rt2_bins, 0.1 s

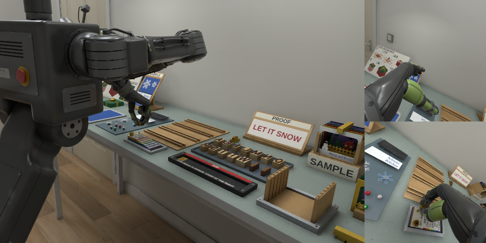R 375 -39 894, 0 0 -100, 89 -46 0, 6, tips 14 37 124, 24 58 125, 6 58 125, -10 43 56, -22 42 51. L 495 152 1175, 51 -69 -51, -86 -43 -26, 96, tips 15 12 123, 21 -106 124, 4 -106 125, -13 -107 122, -28 -104 102. Base. Camera -461 -714 1229, 83 48 -30, 51 -86 4

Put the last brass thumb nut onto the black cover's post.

0 128 128 127 128 128 128 255 128 128 128 128 128 128 128 128 128 128 128 128 128 128 128 128 128 128 128 128 128 0 128 128 128 128 128 128 128 128 128 128 128 128 128 128 128 128 128 128
